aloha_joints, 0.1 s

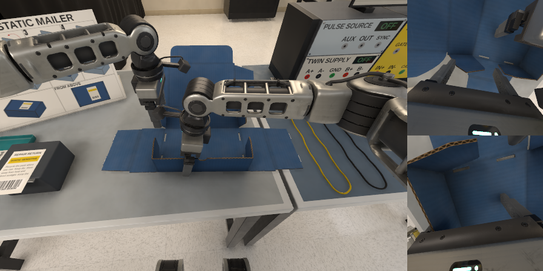R joints 76 15 -92 95 76 -74 -9, 402 41 15, 2 19 -98, 100 0 2, 110. L joints 85 29 -87 85 85 -89 -34, 503 120 89, 3 0 -100, -100 0 -3, 87. Torso joints 385. Base. Head -1 50. Camera 115 -2 434, 65 -1 -76, -2 -100 0
[1.491, 0.505, -1.527, 1.481, 1.479, -1.550, -0.600, 0.79, 1.324, 0.257, -1.609, 1.653, 1.334, -1.298, -0.163, 1.00, 0.385, 0.000, 0.000, 0.000, -0.017, 0.869]

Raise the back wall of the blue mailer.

[1.486, 0.544, -1.520, 1.582, 1.500, -1.576, -0.540, 0.77, 1.306, 0.252, -1.614, 1.623, 1.346, -1.288, -0.188, 1.00, 0.384, 0.000, 0.000, 0.000, -0.018, 0.868]
